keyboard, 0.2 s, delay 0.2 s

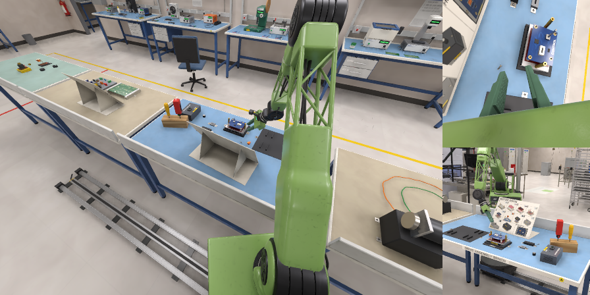R 180 729 851, -49 81 33, 6 -34 94, 35. Base. Camera 852, 0 74 68, 100 0 0

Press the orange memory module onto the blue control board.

> d5 f11 s9 k5 e8 j6
